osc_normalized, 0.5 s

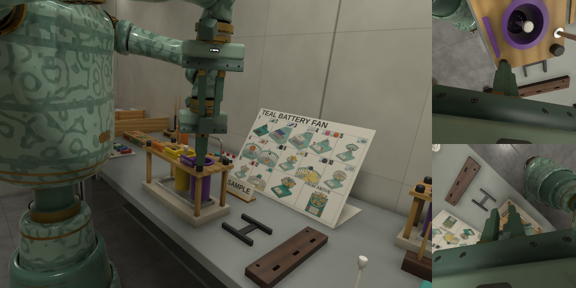R 420 -140 322, 0 0 -100, -98 -17 0, 18. L 400 -34 179, 0 0 -100, 97 26 0, 0. Base. Camera 451 -660 395, -2 96 -26, 100 5 7

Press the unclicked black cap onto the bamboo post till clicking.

[-0.003, 0.004, 0.037, 0.000, 0.000, 0.000, 0.68, 0.002, 0.001, 0.007, 0.000, 0.000, 0.000, 1.00, 0.000, 0.000, 0.000]
